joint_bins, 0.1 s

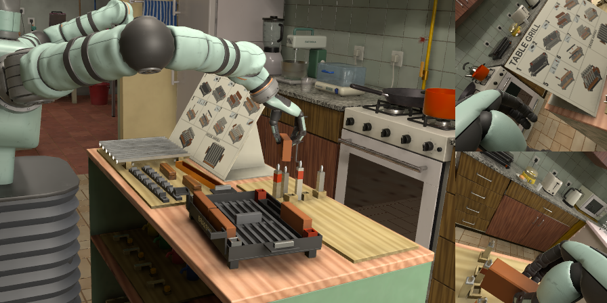R joints 101 86 -95 100 -128 67 -119, 580 -374 1051, 10 14 -98, 86 -51 2, 14, tips 12 25 104, 19 50 106, 4 52 105. L joints 50 85 -18 99 120 -90 28, 509 369 1118, 0 -1 -100, -90 44 0, 40, tips 13 -13 104, 18 -65 105, 3 -66 105. Torso joints 249. Base. Camera -73 -1350 1340, 44 85 -27, 89 -45 4

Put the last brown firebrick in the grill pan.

121 140 129 131 147 110 99 0 128 128 128 128 128 128 128 128 128 128 128 128 128 128 128 128 126 128 128 128 128 128 128 128 128 128 128 128 128 128
